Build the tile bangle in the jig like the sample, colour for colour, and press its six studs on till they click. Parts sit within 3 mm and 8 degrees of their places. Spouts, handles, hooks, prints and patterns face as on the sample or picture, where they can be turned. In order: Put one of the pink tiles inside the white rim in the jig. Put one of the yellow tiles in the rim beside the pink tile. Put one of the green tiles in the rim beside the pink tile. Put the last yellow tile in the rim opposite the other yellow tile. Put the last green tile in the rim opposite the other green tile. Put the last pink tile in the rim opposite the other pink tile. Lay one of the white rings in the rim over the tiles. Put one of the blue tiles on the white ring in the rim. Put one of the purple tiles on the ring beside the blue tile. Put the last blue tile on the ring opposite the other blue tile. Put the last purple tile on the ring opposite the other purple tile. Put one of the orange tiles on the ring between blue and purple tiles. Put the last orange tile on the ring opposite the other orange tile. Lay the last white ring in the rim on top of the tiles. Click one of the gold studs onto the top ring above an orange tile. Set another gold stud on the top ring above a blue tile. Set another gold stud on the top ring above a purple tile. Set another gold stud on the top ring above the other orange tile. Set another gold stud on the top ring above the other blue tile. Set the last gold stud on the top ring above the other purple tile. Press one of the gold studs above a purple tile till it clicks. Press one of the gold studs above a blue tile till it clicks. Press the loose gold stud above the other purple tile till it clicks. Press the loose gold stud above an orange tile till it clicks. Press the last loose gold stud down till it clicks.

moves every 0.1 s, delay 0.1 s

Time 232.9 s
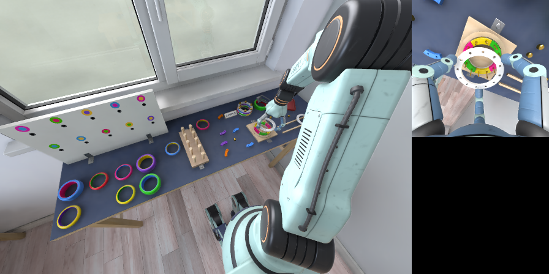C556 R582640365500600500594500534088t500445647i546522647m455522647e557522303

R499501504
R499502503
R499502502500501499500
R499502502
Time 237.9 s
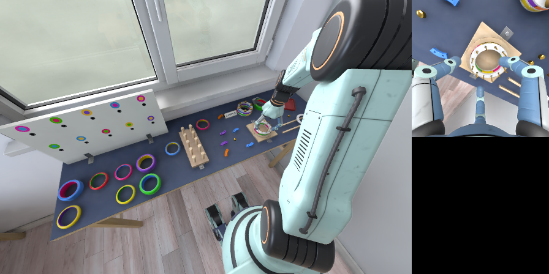C556 R577640362500600500588500547075t500453647i538522646m461522646e554520300

R483500478500484500500t500511489i490495491m510494490
R482501478499484501500t500512489i491495495m509495494
R482502479499485501500t500510494i491495499m509495498
R484506480500486500500i495497500m505497500
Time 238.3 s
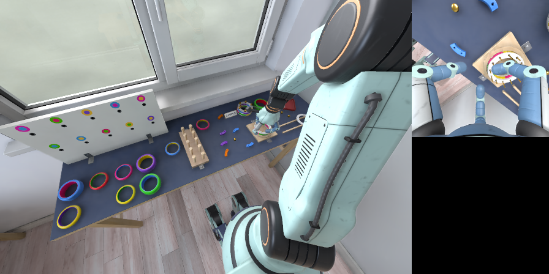C556 R569640353500600500575500566045t500466636i525515633m475514633e550516294

R487510483500488500500t500505499i496497500m505497500
R489512486499490500500t500505500
R490513488499491500500t500506500
R492515491500494501500t500504498i497499498m502499498
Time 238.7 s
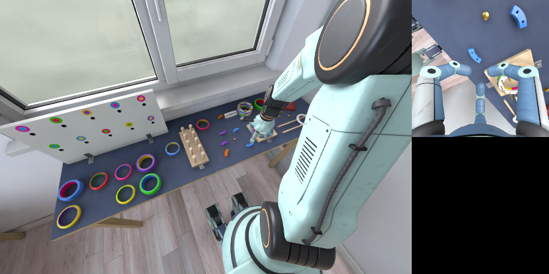C556 R563644345500600500561500579030t500475633i519511633m481511633e548514291

R495515494500496501500t500502500i499500500m500500499
R497514497500497500500t500501500m499500500
R498512497m499501501
R499509498500499500500
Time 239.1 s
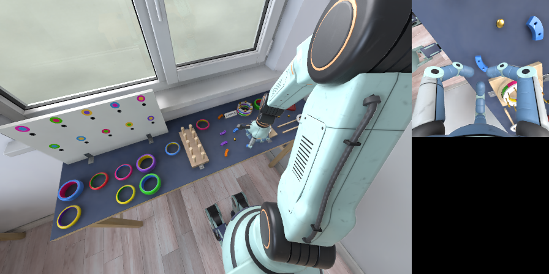C556 R560650342500600500555500584026t500479633i518510632m482510632e547516294

R500506500
R500504501
hold
hold
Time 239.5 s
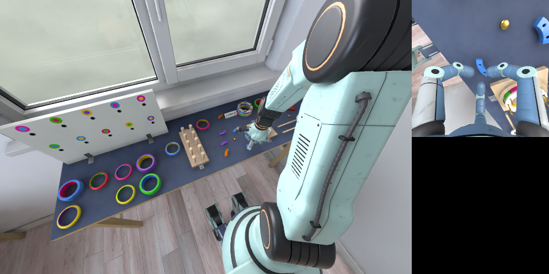C556 R560653342500600500554500584026t500479633i518510633m482511632e548517296

hold
hold
R500504499
R500508499500501500500
R500511499
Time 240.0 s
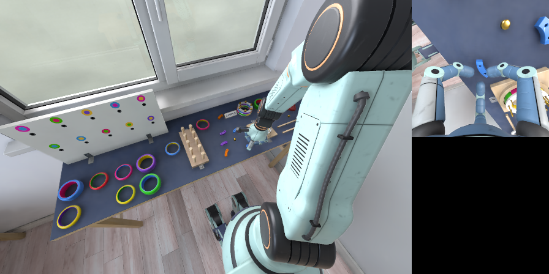C556 R560654341500600500554500584026t500479633i518510633m482511632e548518297

R500511499
R500509499
R500507500
hold
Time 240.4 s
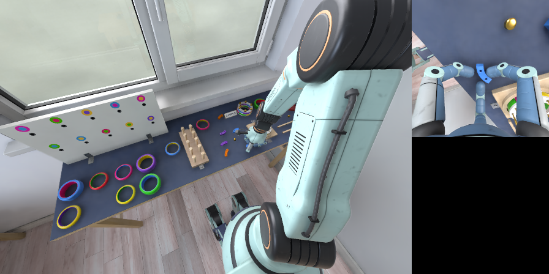C556 R560659341500600500555500584026t500479633i518510633m482511632e548520300

hold
hold
Rt500505500i496497500m504497500
hold
Rt500505500i495497500m504497500
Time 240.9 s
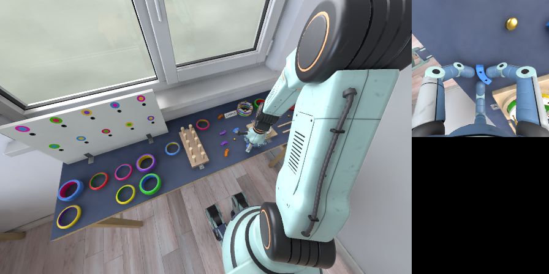C556 R560659341500600500555500584022t500482633i516509633m483510633e548520301

Rt500504500i495498500m504498500
Rt500499500i499500500m505498500
Rt500500499i498499498m502500499
Rt500502498i495497496m503499497
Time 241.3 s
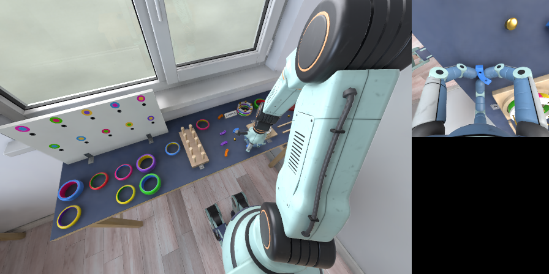C556 R560659341500600500555500584016t500484633i514508634m487507633e548520301

Rt500505496i492495494m505498495
Rt500505497m506497496
Ri492495495
Rm505500498
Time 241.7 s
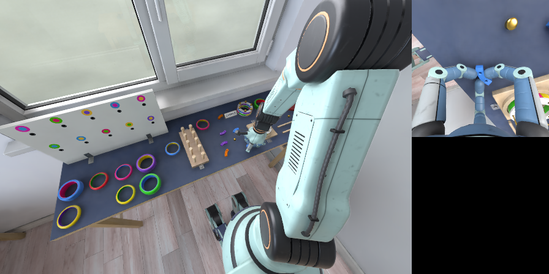C556 R560659341500600500555500584013t500485632i514508633m488505631e548520301

hold
Ri493494495m504502499
R500499500
R500494500
R500487500i493493494
R500481501500501500500
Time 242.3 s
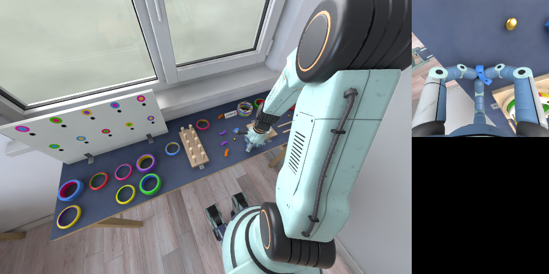C556 R560658341500600500555500584013t500485632i514508633m488504631e548520300

R500477501500502500500
R502475503500505500500i493492494m504503499
R504473506500510500500
R508474511500518500500
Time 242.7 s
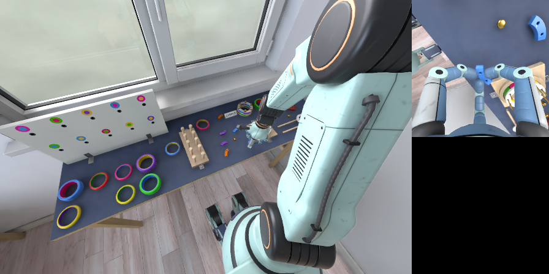C556 R560649342500600500558500581013t500485632i514508633m488504631e547515293

R511477515500527500500
R514485518499533500500
R515493520499536500500
R515499520500537500500
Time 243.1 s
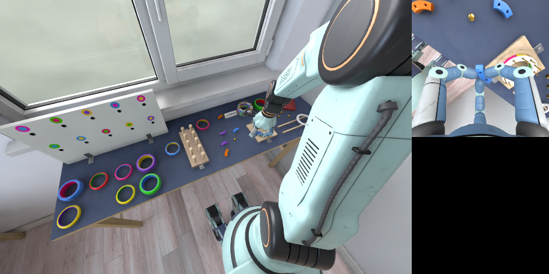C556 R565639348500600500584500554013t500485632i515507633m489505631e548514290

R515502519500536499500
R513506518500532499500
R511509515500527500500
R508510510500518500500i491493493m504503499
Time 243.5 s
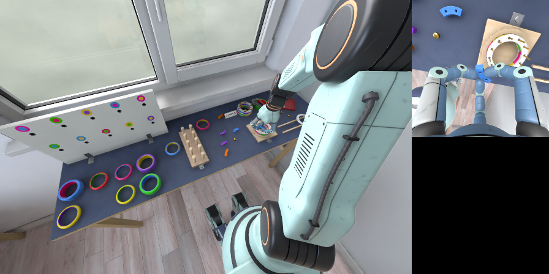C556 R571639356500600500600500504013t500485632i515507633m489505631e551517296

R504509505501510500500
R501506501
hold
hold
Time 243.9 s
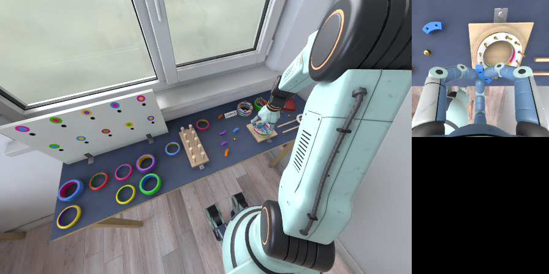C556 R574643359499600500599501486013t500485632i515507633m489506632e553520300

hold
hold
R500500500496500499500
R500500500490501498500
R501501501490501497500
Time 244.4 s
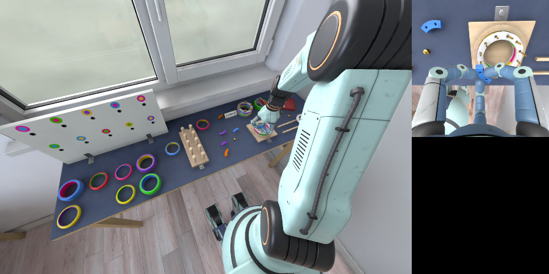C556 R574643359500600496599499486013t500485632i515507633m489506632e553520301

R501504500t500503498m503503499
R500505499
R500505499
R500505500
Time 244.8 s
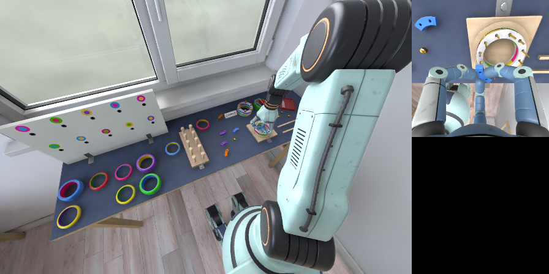C556 R574645358502599489599496485014t500485632i515507633m489506631e553523305

R500506501
R500506500
R500505500
R500505500
